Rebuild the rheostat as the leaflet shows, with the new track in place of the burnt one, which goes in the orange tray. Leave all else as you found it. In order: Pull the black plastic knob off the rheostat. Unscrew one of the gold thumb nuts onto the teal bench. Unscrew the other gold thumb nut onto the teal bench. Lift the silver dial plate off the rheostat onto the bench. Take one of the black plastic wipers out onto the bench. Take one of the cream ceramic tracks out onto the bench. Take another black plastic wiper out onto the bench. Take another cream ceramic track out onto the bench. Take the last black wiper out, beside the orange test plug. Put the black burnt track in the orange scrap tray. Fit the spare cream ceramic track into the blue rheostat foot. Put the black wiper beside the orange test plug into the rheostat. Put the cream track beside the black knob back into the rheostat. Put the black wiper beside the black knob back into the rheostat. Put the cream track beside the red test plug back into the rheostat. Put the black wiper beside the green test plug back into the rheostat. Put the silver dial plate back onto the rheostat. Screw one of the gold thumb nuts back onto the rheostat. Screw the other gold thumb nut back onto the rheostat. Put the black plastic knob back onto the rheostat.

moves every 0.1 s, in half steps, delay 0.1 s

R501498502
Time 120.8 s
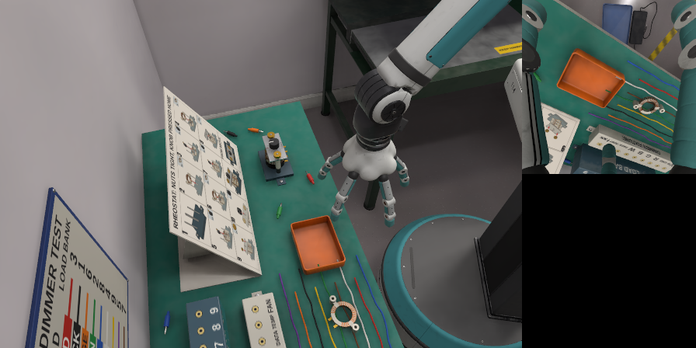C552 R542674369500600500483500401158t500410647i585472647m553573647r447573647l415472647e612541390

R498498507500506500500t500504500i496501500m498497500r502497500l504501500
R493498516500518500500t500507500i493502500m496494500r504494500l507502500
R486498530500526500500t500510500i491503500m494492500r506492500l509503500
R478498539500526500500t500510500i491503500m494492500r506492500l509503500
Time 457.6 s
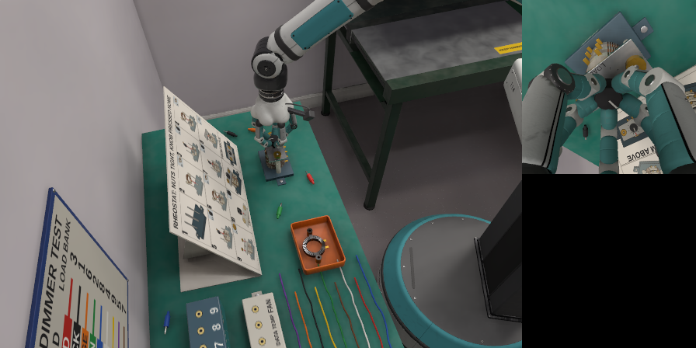C552 R496696429499600499401499485021t500481645i517494646m510515645r489515646l482494646e578573415

hold
hold
hold
R504504502
R504512502
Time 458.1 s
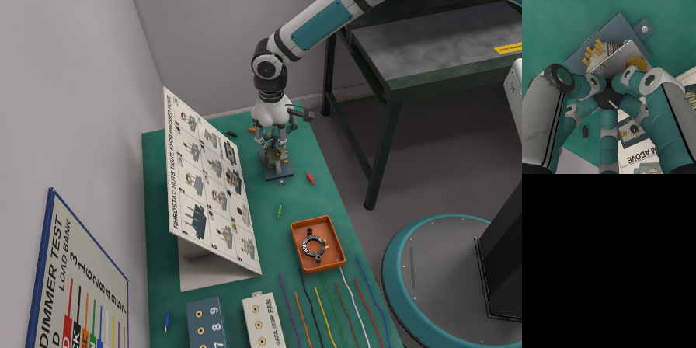C552 R496697429499600499401499485021t500481645i517494646m510515645r489515646l482494646e578574415

R501514502
R501512502m481473476l532510476
R503516500
R503520500
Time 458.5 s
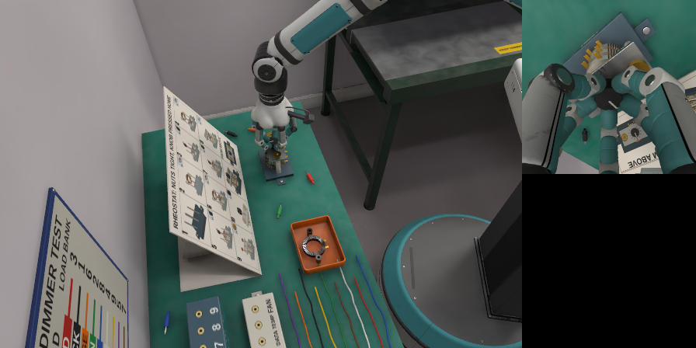C552 R496699429498600499401498485021t500481645i517494646m510515645r489515646l482494646e577575415

hold
R504516502
hold
Rt500522486i469511476m483474477r517472476l532511476
hold
R503508503
R503502503
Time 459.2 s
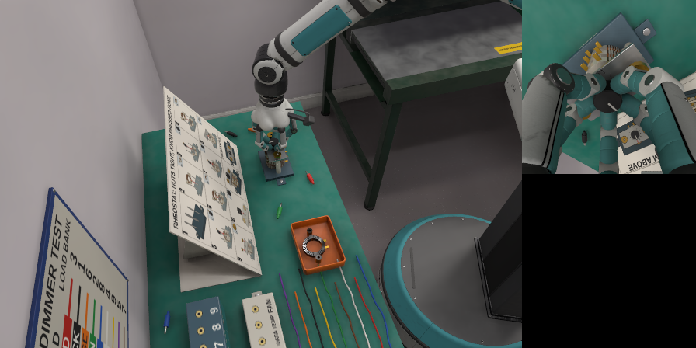C552 R496700429499600499401498485020t500481645i516494645m510514645r489515645l482494645e577576415

R504498502
R504494502
R503492503
hold
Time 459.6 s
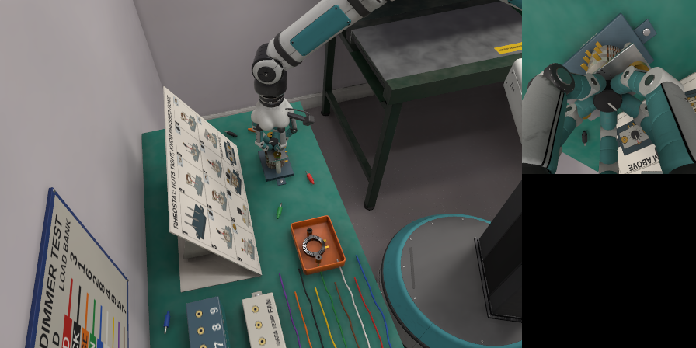C552 R496700429499600499401499485020t500481645i516494645m510514645r489515645l482494646e577575415

hold
Rt500512494i483506490m490486490r509484490l518506490
Rt500499500i499500500m500499500r500499500l501500500
Ri501500500m501500500r500501500l499500500
Rm500500499
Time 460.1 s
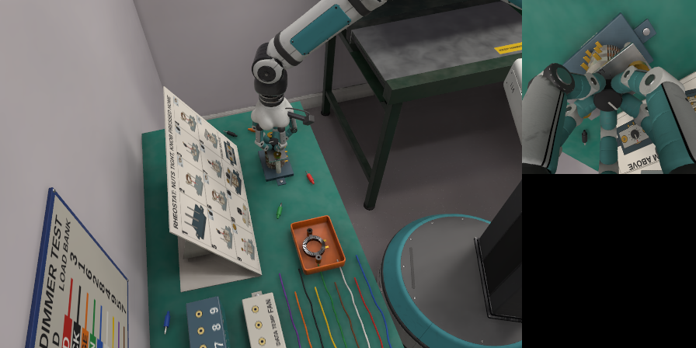C552 R496699429499600499401499485023t500479646i518494646m511515646r488516646l480493647e577575415

Rt500500499i499500499m500500499r500500499l500500499
Rt500500499i499500499r499500499l500500499
R503498500t500497499i501499499m501501499r498501499l498499499
hold
Rt500498500i501499499m501501499r499501500
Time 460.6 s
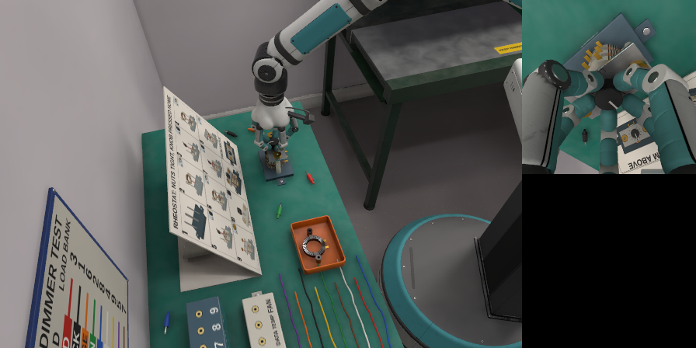C552 R496699429499600499401499485028t500477645i520493646m513517645r487517645l479493646e577575415

Rt500501500m500501500
R501490502t500500501i503499501m501502501r499502501l498500501
R501476502t500499501m501503501
R503462500t500498501i503500501m502503501r499502501
R503454500t500498501r499502501
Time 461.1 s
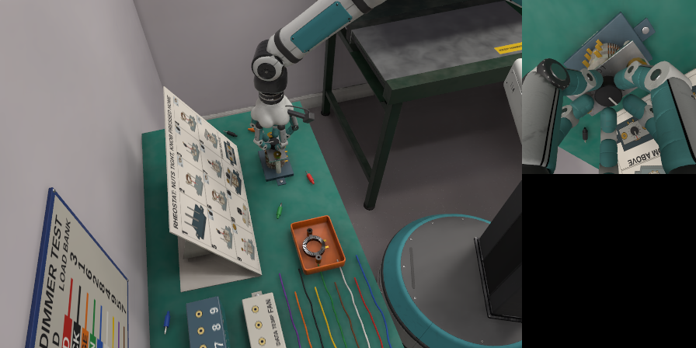C552 R496697429499600499401499485031t500476646i522492646m514519645r486519646l477493646e578574415

R503454500m501501501l499499500
R501460502i501500500
R501474502
hold
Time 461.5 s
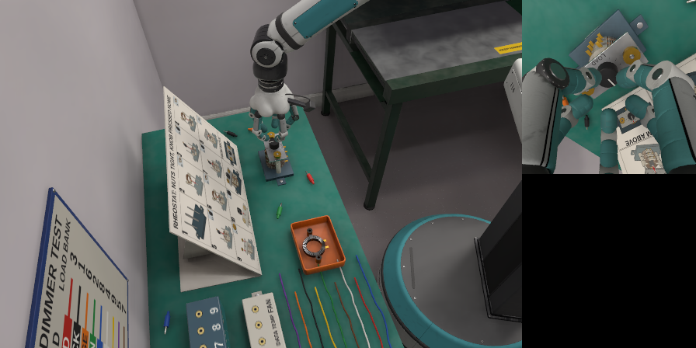C552 R496688429499600499401498485035t500474646i524492646m515521646r485521646l476492646e581569414

hold
hold
R520488499t500496500i504499500m502503500r498503500l496499500
R540474496t500493500i507498500m504506500r496506500l493498500
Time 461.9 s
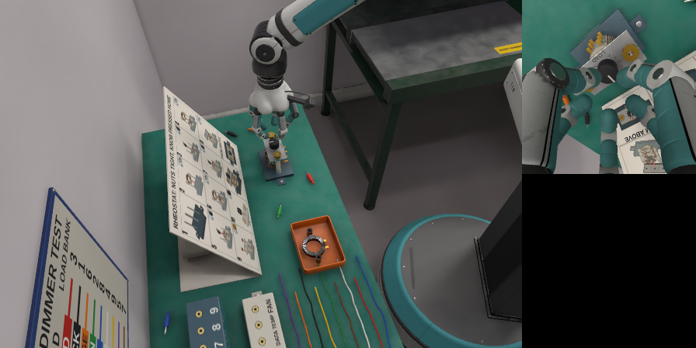C552 R496686429499600499401499485035t500474646i524492646m515521647r485521646l476492646e581568414

R562460491t500490500i510497500m506508500r494508500l490497500
R576454489t500489500i511496500m507509500r493510500l489497500
R576454489t500489500i511496500m507510500r493510500l489497500
R569458490t500489500i512496500m507510500r493510500l489496500
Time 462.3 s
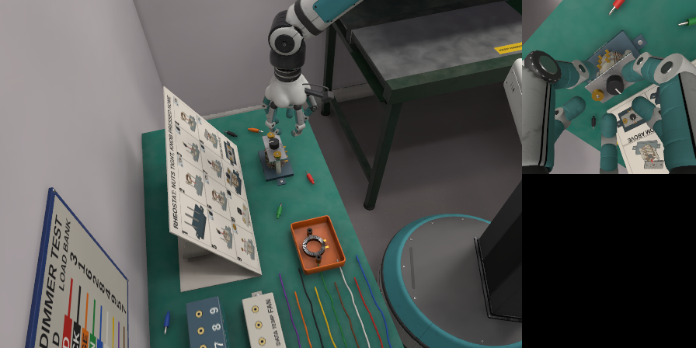C552 R510678426498600499401498485058t500463647i535489646m521530647r478530646l465489646e594553412

R556466493t500489500i512496500m507510500r493510500l489496500
R540476496t500489500i512496500m507510500r493510500l488496500
R522486498t500489500i511496500m507510500r493510500l488496500
Rt500488500i511496500m507510500r493510500l488496500
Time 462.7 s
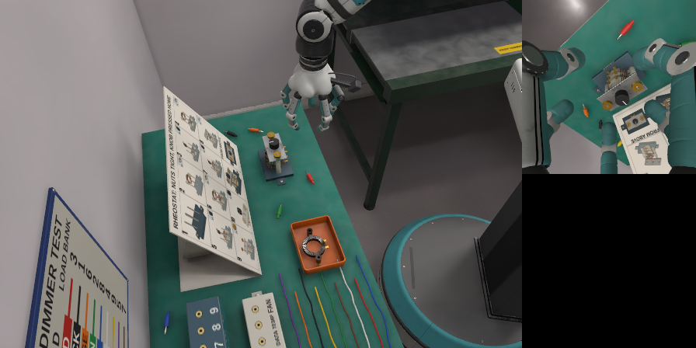C552 R520672425498600499401498485082t500451647i547485646m529540647r471540646l454485646e601547411

Rt500488500i511496500m507510500r493510500l489496500
Rt500488500i511496500m507509500r493510500l489497500
Rt500489500i511496500m507509500r493509500l489497500
Rt500489500i511497500m507509500r493509500l489497500
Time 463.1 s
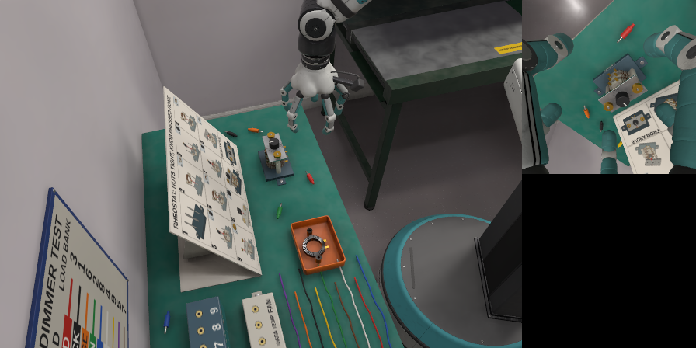C552 R520672424499600499401499485115t500434647i561480647m538553647r462553647l438480647e601547411

Rt500489500i512497500m507510500r493509500l489496500
Rt500489500i512497500m507510500r493510500l489496500
Rt500489500i511496500m507510500r493510500l489496500
Rt500490500i511496500m507509500r493509500l489496500
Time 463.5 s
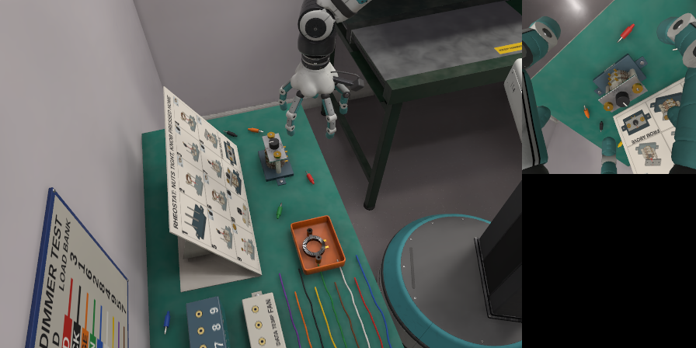C552 R520671424499600499401499485139t500422647i574476647m545563647r454563647l427476647e601547411

Rt500492500i508497500m505507500r495507500l491497500
hold
Rm501501500
hold
